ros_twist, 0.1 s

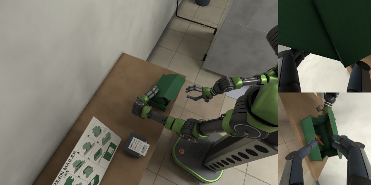R 339 -25 958, 85 43 -30, 39 -14 91, 39, tips 0 -29 146, 12 28 147, -12 28 147. L 567 64 895, -3 -98 -20, 52 16 -84, 74, tips 0 46 145, 12 -45 146, -12 -45 147. Base. Camera 254 632 2043, 29 -38 -88, -81 -58 -1

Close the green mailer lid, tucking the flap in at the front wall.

right_twist: {linear: {x: 0.030, y: 0.030, z: 0.021}, angular: {x: -0.47, y: -0.30, z: 0.20}}
right_gripper: {position: 0.039}
right_thumb: {thumb_x: 0.000, thumb_y: 0.000, thumb_z: 0.000}
right_index: {index_x: 0.000, index_y: 0.000, index_z: 0.000}
right_middle: {middle_x: 0.000, middle_y: 0.000, middle_z: 0.000}
left_twist: {linear: {x: 0.000, y: 0.000, z: 0.000}, angular: {x: 0.00, y: 0.00, z: 0.00}}
left_gripper: {position: 0.073}
left_thumb: {thumb_x: 0.000, thumb_y: 0.000, thumb_z: 0.000}
left_index: {index_x: 0.000, index_y: 0.000, index_z: 0.000}
left_middle: {middle_x: 0.000, middle_y: 0.000, middle_z: 0.000}
cmd_vel: {linear: {x: 0.000, y: 0.000}, angular: {z: 0.00}}
